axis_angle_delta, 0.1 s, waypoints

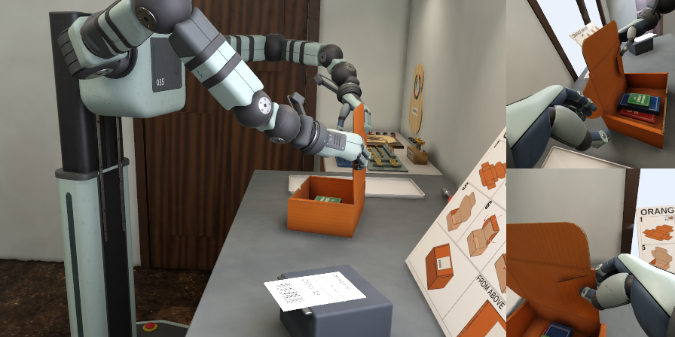R 598 -70 169, 9 81 -58, 99 -5 9, 0, tips 12 36 102, 16 48 104, 4 48 103, -11 49 102. L 547 173 173, -19 -43 -88, -82 57 -10, 35, tips 13 -15 104, 17 -63 105, 4 -64 105, -10 -63 102. Base. Camera 736 -1059 390, -33 91 -25, 94 34 1

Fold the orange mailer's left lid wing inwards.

right position: 0.1 -0.1 -0.3; rotation: -0.64 0.77 -0.03 0.5; thumb: 0.0 2.2 -1.2; index: 0.1 -1.4 -0.6; middle: 0.0 -1.1 -0.7; ring: 0.1 -0.6 -0.3
left position: 4.4 -0.5 1.8; rotation: -0.69 0.22 0.69 25.7; gripper: 3.5; thumb: 0.0 0.0 0.0; index: 0.0 0.0 0.0; middle: 0.0 0.0 0.0; ring: 0.0 0.0 0.0
base: 0.0 0.0 0.0
